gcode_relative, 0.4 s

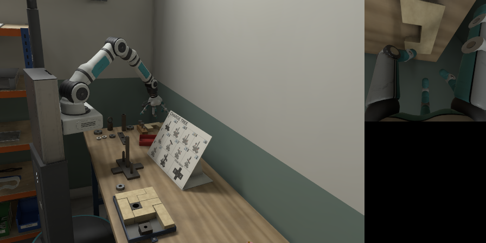R 705 216 117, 30 10 -95, 72 62 30, 70, tips 0 -43 146, 113 -37 129, 25 35 146, -25 35 146, -113 -37 129. Base. Camera -337 -1422 797, 58 74 -35, 80 -59 7

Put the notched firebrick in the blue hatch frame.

G91 G1 X1.4 Y1.4 Z-9.1 A-0.9 B2.4 C0.0 S70.4
